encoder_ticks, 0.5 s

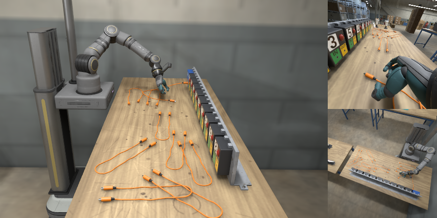R joints -68 55 -64 108 0 41 141, 512 -22 904, 55 -18 -82, -36 -93 -4, 22, tips 13 15 91, 13 63 91, 6 36 62. Torso joints 539. Base. Camera 447 -1447 1422, 3 92 -40, 100 -2 3
1279,2670,1317,3271,2049,2515,3654,22,13,15,91,13,63,91,6,36,62,539,0,0,2048

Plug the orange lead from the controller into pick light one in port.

1300,2688,1329,3276,2055,2493,3655,17,14,20,91,14,58,92,6,36,63,539,0,0,2048
